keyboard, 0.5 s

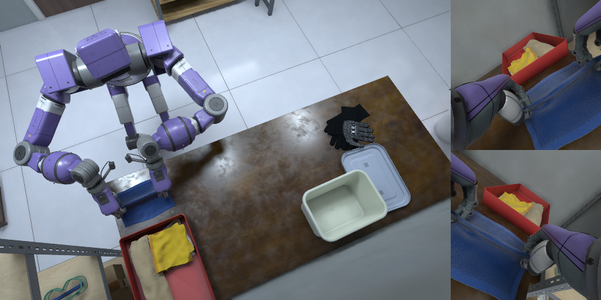R -416 1158 197, 5 100 0, 42 -3 -91, 3, tips 16 42 122, 23 60 124, 6 60 124, -10 43 56. L -258 1158 268, -4 100 -4, -39 2 92, 2, tips 16 -41 122, 23 -59 125, 6 -59 124, -11 -43 56. Base. Camera 1200, 0 94 35, 100 0 0

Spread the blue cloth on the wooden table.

R> r34 s1 x3 middle 0 -1 0 L> d1 r35 s1 x2
